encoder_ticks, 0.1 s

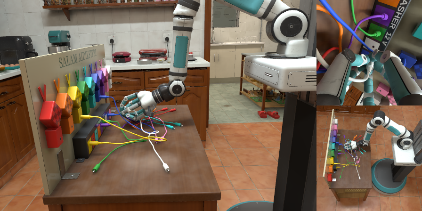R joints 12 54 119 -11 -59 37, 677 -86 862, 91 -2 -42, 33 -58 74, 6, tips 0 -10 142, 10 -6 145, 7 11 142, -8 7 145, -8 -4 142. Torso joints 722. Base. Camera 515 908 1184, 1 -96 -28, -100 0 -4
2183,2664,3403,1919,1378,2463,6,0,-10,142,10,-6,145,7,11,142,-8,7,145,-8,-4,142,722,0,0,2048

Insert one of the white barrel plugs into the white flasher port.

2181,2739,3321,1914,1337,2477,28,0,13,123,-30,10,103,-12,-17,112,19,-26,103,24,8,109,722,0,0,2048
